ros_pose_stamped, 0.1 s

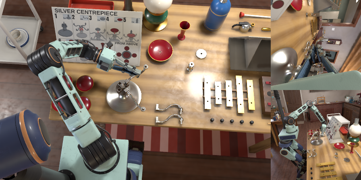R 427 -116 135, -28 -94 -22, 23 -29 93, 8. Base. Camera -123 -141 1381, 35 2 -94, 6 -100 1
pose: {position: {x: 0.4271, y: -0.1160, z: 0.1350}, orientation: {x: 0.782, y: 0.007, z: -0.182, w: 0.596}}
gripper: {position: 0.0077}
base: {forward: 0.0000, left: 0.0000, turn_left: 0.000}

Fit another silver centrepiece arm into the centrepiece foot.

pose: {position: {x: 0.4271, y: -0.1158, z: 0.1314}, orientation: {x: 0.782, y: 0.007, z: -0.181, w: 0.596}}
gripper: {position: 0.0061}
